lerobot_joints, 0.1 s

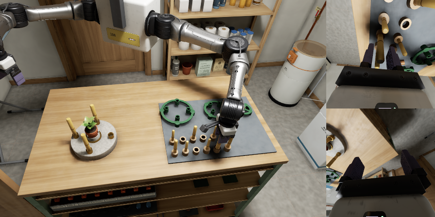R joints 100 36 -90 77 96 -97 42, 619 -234 281, 0 0 -100, 0 -100 0, 94. L joints 94 85 -104 80 92 -79 -64, 417 668 118, 0 0 -100, -86 -52 0, 34. Torso joints 357. Base. Camera 1030 642 882, -63 -26 -73, -40 92 2
{"right_j1.pos": 99.8, "right_j2.pos": 35.5, "right_j3.pos": -90.1, "right_j4.pos": 77.0, "right_j5.pos": 96.5, "right_j6.pos": -97.2, "right_j7.pos": 41.9, "right_grip.pos": 100, "left_j1.pos": 93.6, "left_j2.pos": 85.3, "left_j3.pos": -104.5, "left_j4.pos": 80.0, "left_j5.pos": 92.1, "left_j6.pos": -79.2, "left_j7.pos": -64.4, "left_grip.pos": 36, "t1.pos": 356.7, "forward.pos": 0.0, "left.pos": 0.0, "turn_left.pos": 0.0}

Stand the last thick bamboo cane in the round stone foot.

{"right_j1.pos": 99.8, "right_j2.pos": 35.5, "right_j3.pos": -90.0, "right_j4.pos": 76.9, "right_j5.pos": 96.5, "right_j6.pos": -97.3, "right_j7.pos": 41.8, "right_grip.pos": 100, "left_j1.pos": 93.6, "left_j2.pos": 85.3, "left_j3.pos": -104.4, "left_j4.pos": 79.9, "left_j5.pos": 92.1, "left_j6.pos": -79.3, "left_j7.pos": -64.9, "left_grip.pos": 0, "t1.pos": 356.7, "forward.pos": -0.1, "left.pos": 0.2, "turn_left.pos": 0.0}
